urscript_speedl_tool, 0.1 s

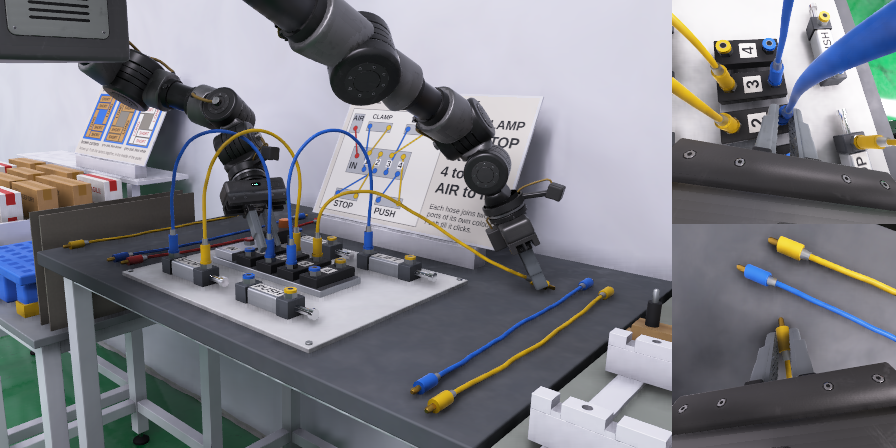R 344 335 1018, 45 89 -5, -10 0 -99, 15. L -114 287 1056, 32 74 -60, -89 1 -46, 14. Camera 345, 0 23 97, 100 -1 0

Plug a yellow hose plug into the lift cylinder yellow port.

speedl(in_tool([-0.001, -0.001, 0.000, 0.00, 0.00, 0.00]), a=5) # right
rq_move(255) # right
speedl(in_tool([0.000, 0.000, 0.000, 0.00, 0.00, 0.00]), a=5) # left
rq_move(254) # left
